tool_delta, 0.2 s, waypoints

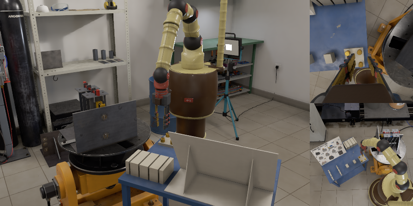R 29 656 1460, 1 100 2, -87 0 49, 42. Base. Camera 1439, 0 34 94, 100 1 0

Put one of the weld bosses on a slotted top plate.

R505492532501502497500 B500500500
